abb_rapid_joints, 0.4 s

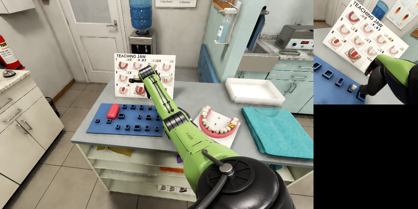R joints 47 28 60 -78 29, 650 -483 132, -2 -3 -100, 69 -72 0, 20, tips 15 23 124, 15 71 125, 6 44 74, -10 40 66. Torso joints 781. Base. Head -42 42. Camera 110 -58 663, 55 -50 -67, -67 -74 0
MoveAbsJ [46.6,28.5,59.9,-77.6,29.5], vmax, fine, tool0;
g_MoveTo 19.6;
Set_thumb [15.4,22.7,124.1];
Set_index [14.9,70.9,125.1];
Set_middle [6.5,43.7,74.3];
Set_ring [-9.9,40.3,65.6];
Set_torso [780.6];
Set_base [0.0,0.0,0.0];
Set_head [-41.9,42.0];

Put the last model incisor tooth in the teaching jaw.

MoveAbsJ [46.4,28.5,60.3,-77.7,29.7], vmax, fine, tool0;
g_MoveTo 19.9;
Set_thumb [15.5,21.9,124.1];
Set_index [15.3,71.2,125.0];
Set_middle [6.4,43.8,74.6];
Set_ring [-9.9,40.4,65.1];
Set_base [-0.4,0.0,0.3];
